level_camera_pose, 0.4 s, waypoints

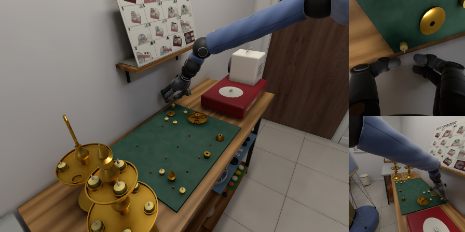R -42 532 944, -43 84 33, -81 -20 -55, 26, tips 0 -25 159, 15 24 160, -15 24 160. Base. Camera 1373, -3 57 82, 100 5 0
R489633486457584533419480445026t500500500i500500500m500500500 B500500500

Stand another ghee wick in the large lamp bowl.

R490643486457584533419480445026
